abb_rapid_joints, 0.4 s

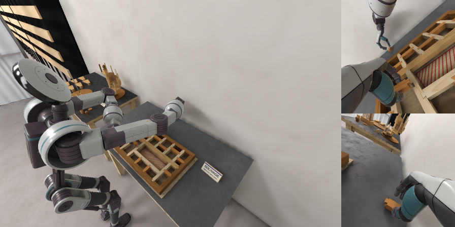R joints 100 18 -96 46 121 -51 -60, 914 -27 841, 0 0 -100, 28 96 0, 33, tips 21 32 153, 34 85 154, 9 85 155. L joints 96 21 -107 136 31 -108 112, 434 -43 872, 0 12 -99, -100 -1 0, 19, tips 21 -38 153, 33 -78 154, 9 -77 154. Torso joints 481. Base. Camera 72 -908 1848, 53 57 -63, 69 -72 -6
T_ROB_R: MoveAbsJ [100.3,17.7,-96.1,46.3,120.9,-51.3,-59.8], vmax, fine, tool0;
T_ROB_R: g_MoveTo 32.9;
T_ROB_R: Set_thumb [21.4,31.5,153.0];
T_ROB_R: Set_index [34.0,84.6,154.5];
T_ROB_R: Set_middle [9.4,85.1,154.5];
T_ROB_L: MoveAbsJ [95.9,21.3,-107.0,135.8,31.5,-108.3,112.1], vmax, fine, tool0;
T_ROB_L: g_MoveTo 19.0;
T_ROB_L: Set_thumb [21.2,-38.1,152.9];
T_ROB_L: Set_index [33.5,-77.9,154.2];
T_ROB_L: Set_middle [9.1,-77.1,154.5];
Set_torso [480.6];
Set_base [0.0,0.0,0.0];

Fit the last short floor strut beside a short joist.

T_ROB_R: MoveAbsJ [98.3,16.7,-95.1,44.1,120.5,-51.0,-61.6], vmax, fine, tool0;
T_ROB_R: g_MoveTo 33.0;
T_ROB_R: Set_thumb [21.5,31.0,153.0];
T_ROB_L: MoveAbsJ [95.7,21.5,-108.1,135.2,30.5,-106.5,110.2], vmax, fine, tool0;
T_ROB_L: g_MoveTo 3.9;
T_ROB_L: Set_thumb [22.8,-52.2,148.9];
T_ROB_L: Set_index [32.7,-71.1,152.2];
T_ROB_L: Set_middle [8.3,-69.2,151.4];
Set_base [0.0,0.1,0.0];
